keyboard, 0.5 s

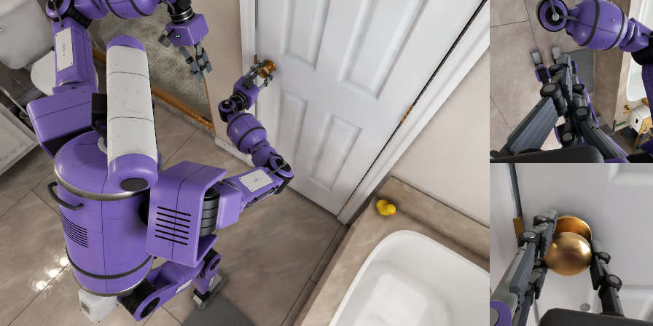R 56 920 943, 59 -1 81, 79 18 -58, 45. L -152 701 723, 21 94 -26, 83 -31 -47, 0. Camera 1868, -3 87 49, 100 3 0

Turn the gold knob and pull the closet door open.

R> a11 f1 s19 i7 q3 j10 x9
